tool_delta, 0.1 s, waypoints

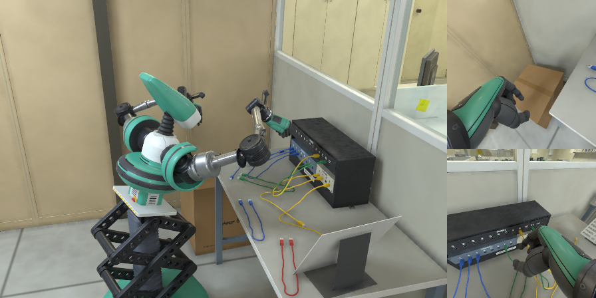R 283 725 1798, 24 83 51, 91 0 -42, 14, tips 15 26 124, 15 67 125, 6 44 74, -10 40 66, -21 39 60. L -132 815 2180, 21 98 -6, -26 0 -96, 14, tips 15 -27 124, 15 -68 126, 6 -43 74, -10 -40 66, -21 -39 59. Base. Camera 1776, 0 41 91, 100 0 0

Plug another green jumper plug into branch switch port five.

R491473530518501476499t500500500i500500500m500500499r500500500l500500500 L500500500500500500499t500500500i500500500m500500500r500500500l500500500 B500500500
